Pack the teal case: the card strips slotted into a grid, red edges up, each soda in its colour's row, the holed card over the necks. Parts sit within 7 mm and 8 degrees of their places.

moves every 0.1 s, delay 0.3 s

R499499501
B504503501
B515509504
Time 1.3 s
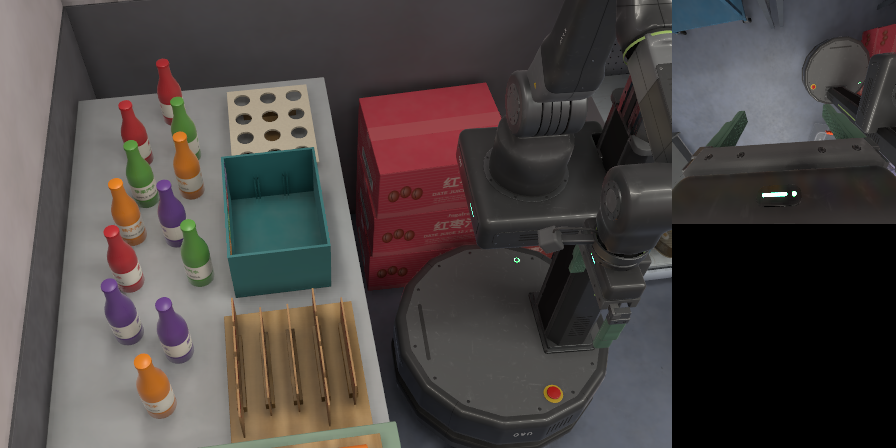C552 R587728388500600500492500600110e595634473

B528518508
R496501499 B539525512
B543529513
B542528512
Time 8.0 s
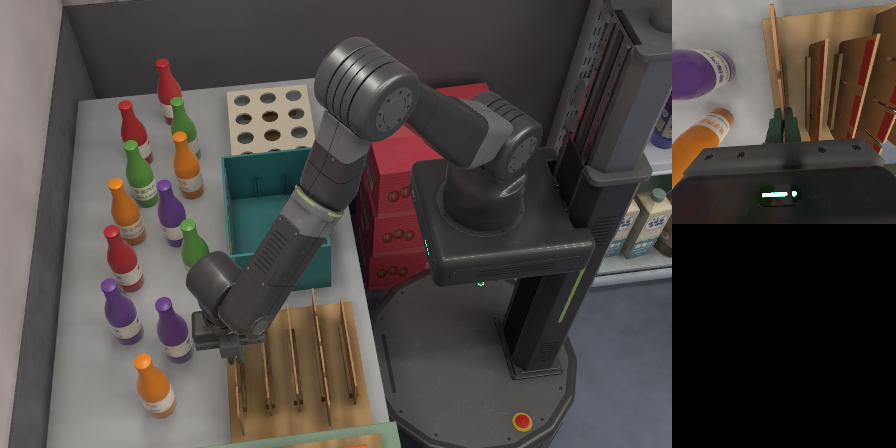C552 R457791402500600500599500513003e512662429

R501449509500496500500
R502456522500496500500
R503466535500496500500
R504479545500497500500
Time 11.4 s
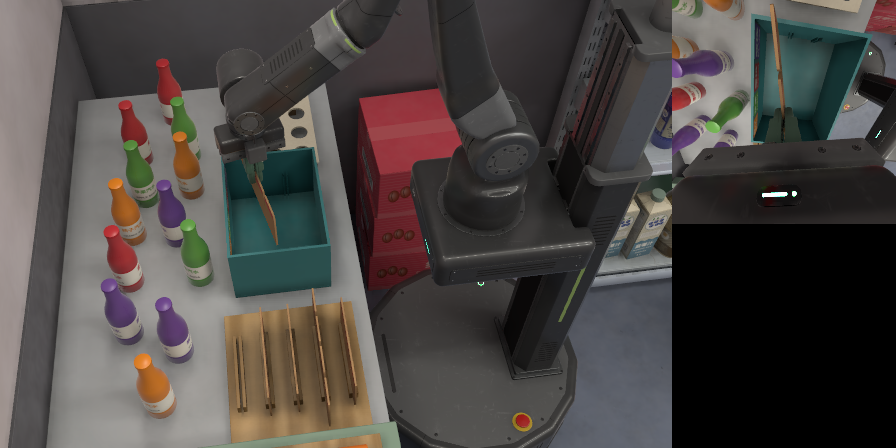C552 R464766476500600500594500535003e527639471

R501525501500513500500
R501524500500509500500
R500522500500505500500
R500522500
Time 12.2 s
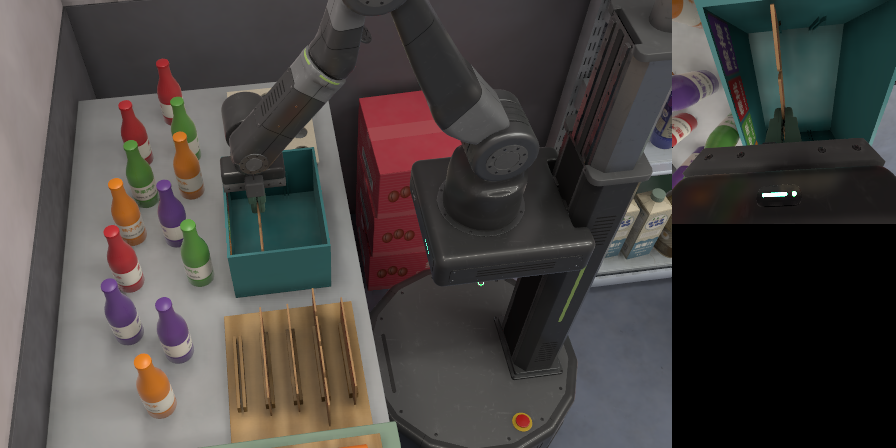C552 R463787476500600500599500514003e510649468

R501515500
R501507500
hold
R501500500
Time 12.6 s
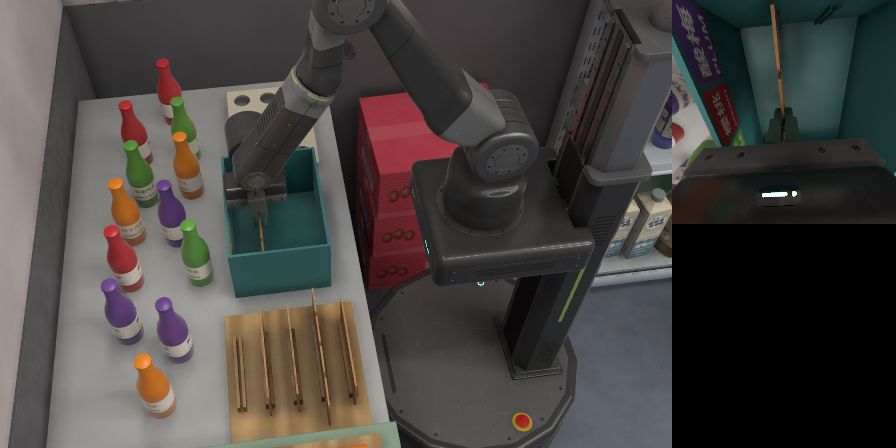C552 R463797476500600500599500514003e502654467

hold
R501500500500500500523
hold
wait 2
R501497501
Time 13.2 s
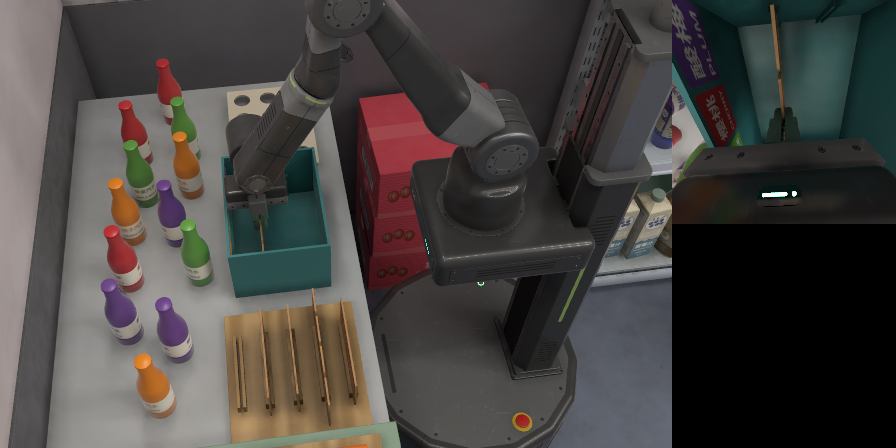C552 R463797476500600500599500514004e502655467

R501487501
R502476499
R505464492
R508459484
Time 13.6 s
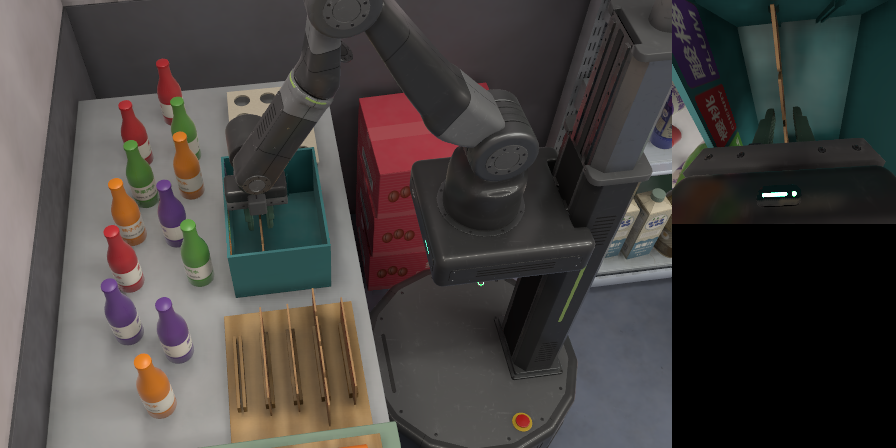C552 R463796476500600500599500514026e504653467

R514465472
R519475462
R522484456500501500500
R524489454
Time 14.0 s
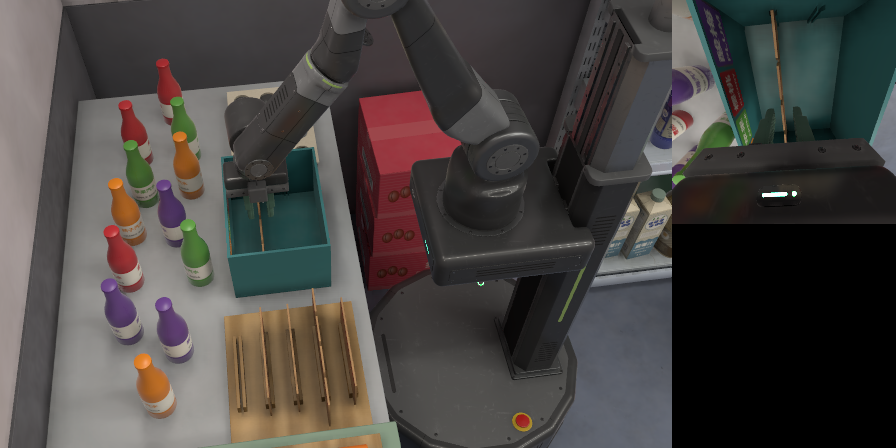C552 R466781471500600500599500514026e518644466

R524493453
R524496453
R524498453
R523497453499500500500
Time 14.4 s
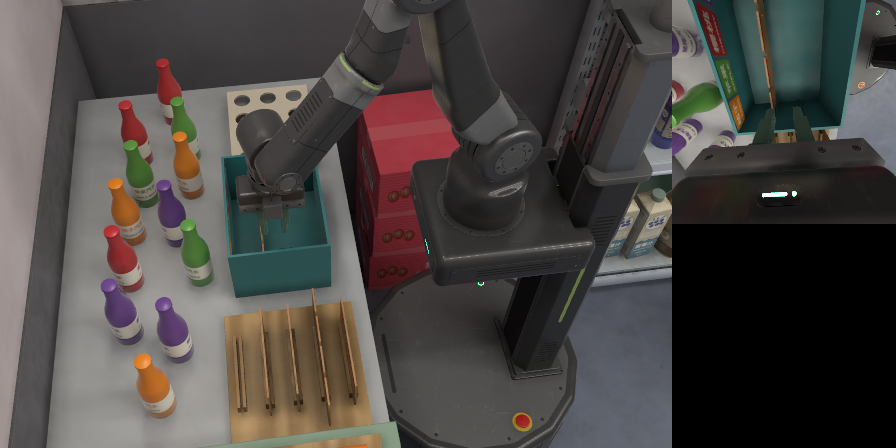C552 R475775452500600501599500513026e529640458

R523497453
R522500454
R519509462
R514518473
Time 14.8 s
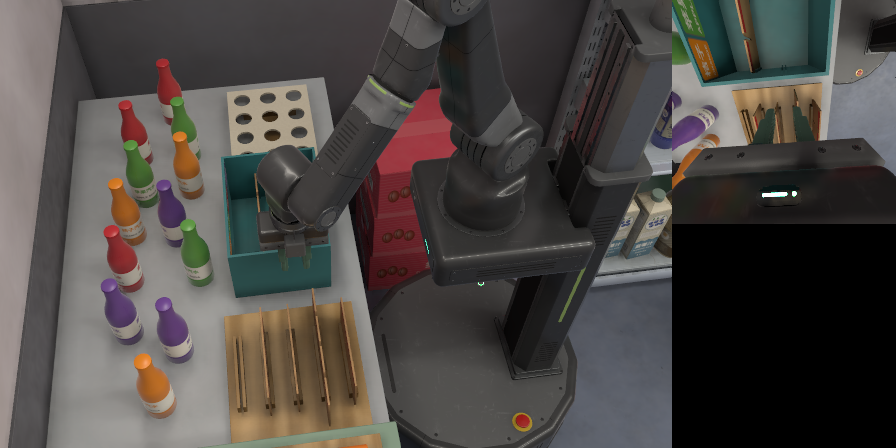C552 R485774431500600501599500513026e536640451

R507520486
R502516495
R501508500
R501502501
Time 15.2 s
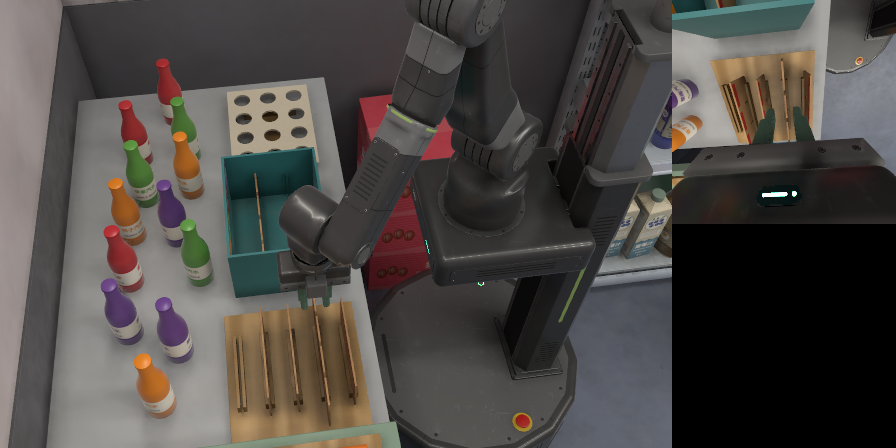C552 R492778417500600501599500513026e536643441

hold
R500500501
R500501499
R501508492
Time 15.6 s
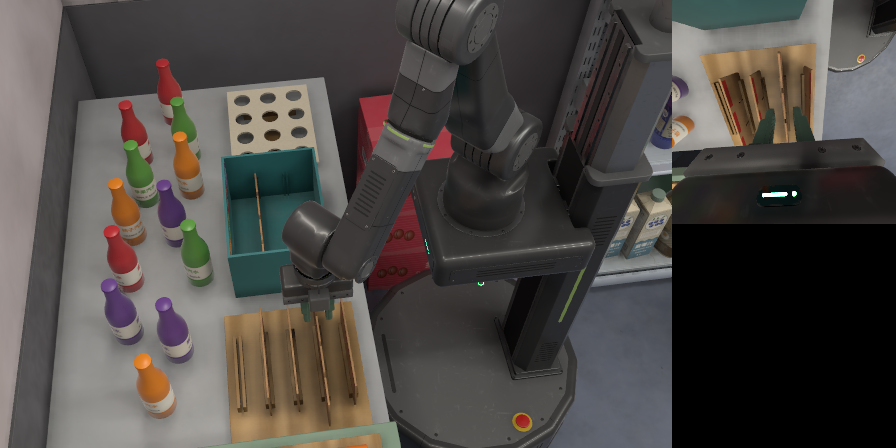C552 R492782416500600500599500513026e535644440

R503517485
R503525482
R502528482
R502524489
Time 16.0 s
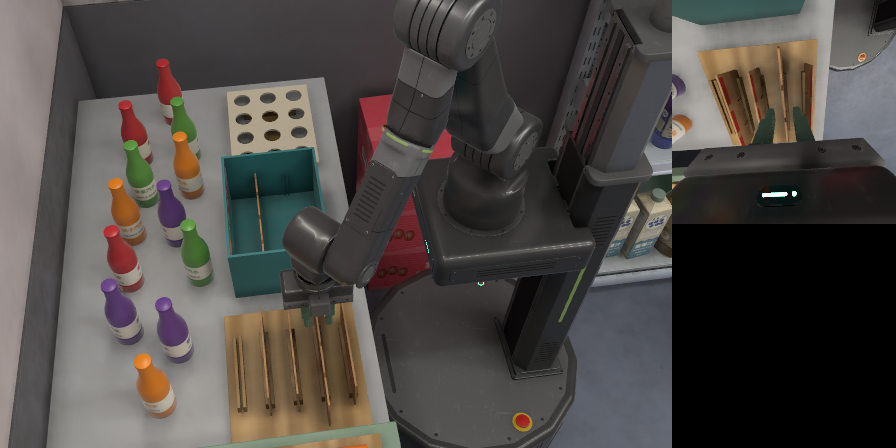C552 R493786412500600500599500513026e533647436

R501517497499500500500
R500508501
hold
hold
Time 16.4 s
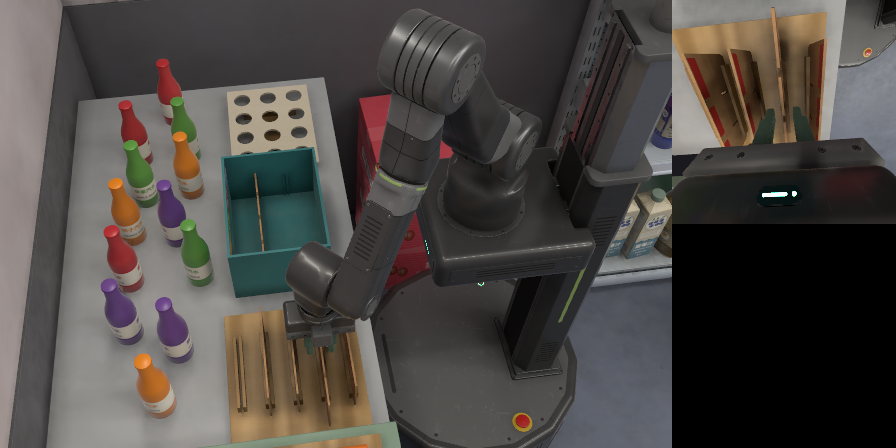C552 R493796407500600500599500514026e528654426

R501499501500500500475
hold
hold
hold
R500498501
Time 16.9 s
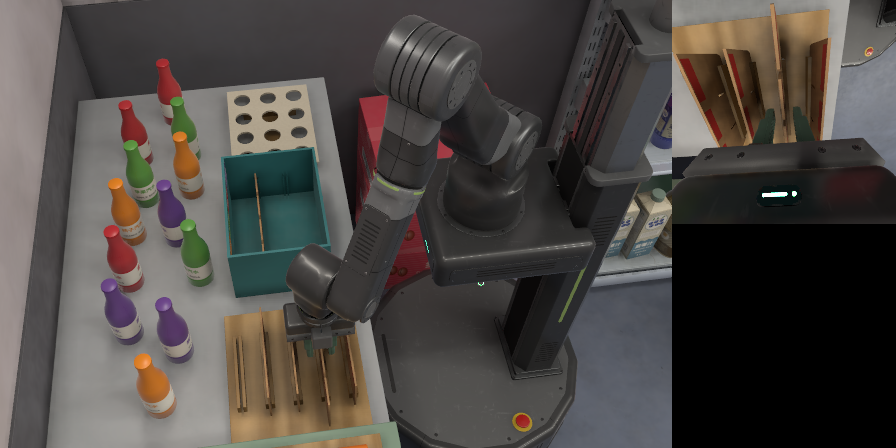C552 R493797407500600500599500513015e528654426

R500488501
R501476501
R501463501500499500500
R501454501500498500500
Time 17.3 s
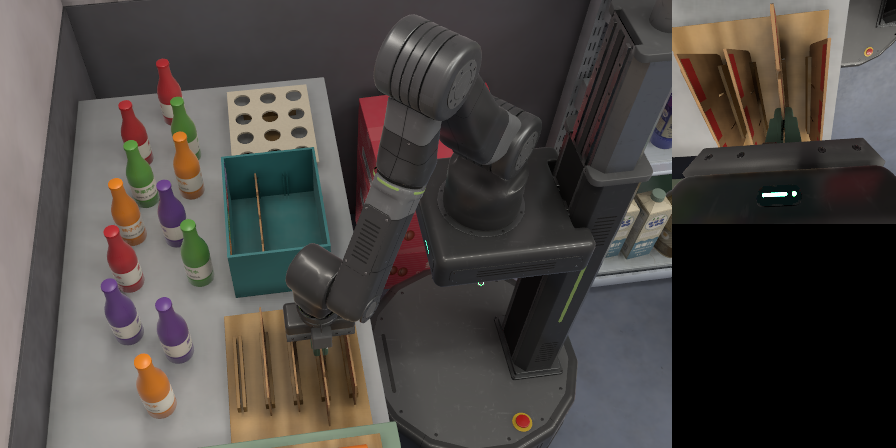C552 R493795407500600500599500514003e529653427

R500449504500497500500
R499450509500496500500
R496457520500496500500
R493466533500496500500
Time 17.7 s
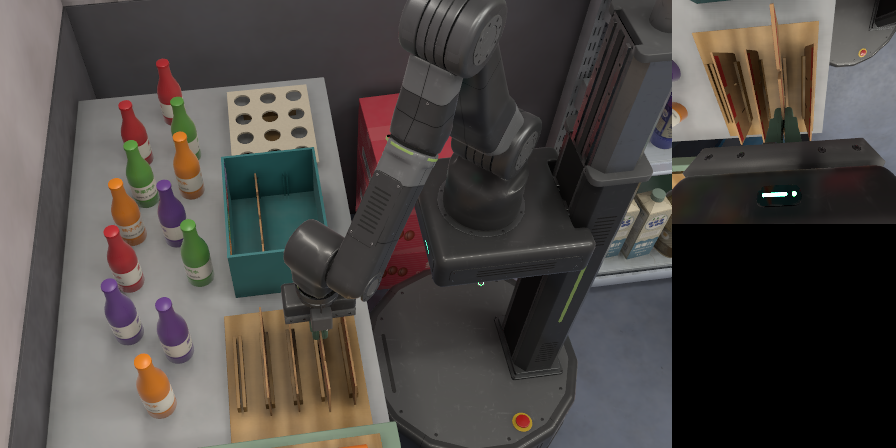C552 R493776408500600500599500516003e538643440

R491478543500496500500
R490488549501497500500
R489493550501497500500
R489494551501497500500
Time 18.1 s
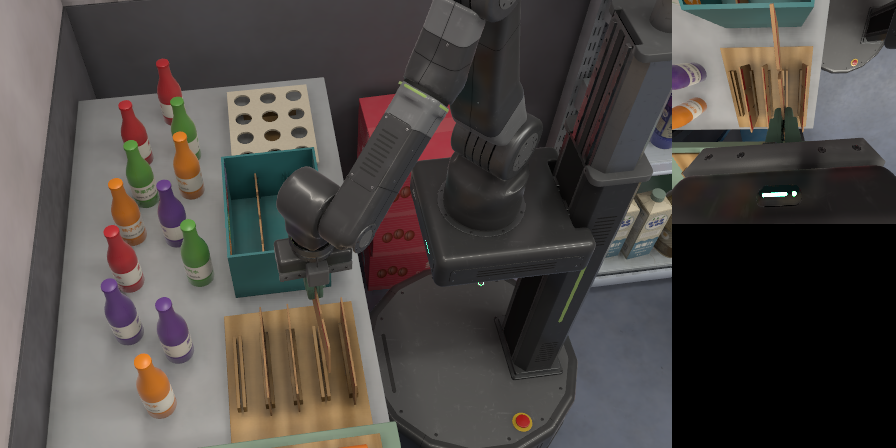C552 R490761420500600499597500522003e545636455

R489494551500497500500
R489495551501497501500
R489495551501497501500
R489495551501497500500
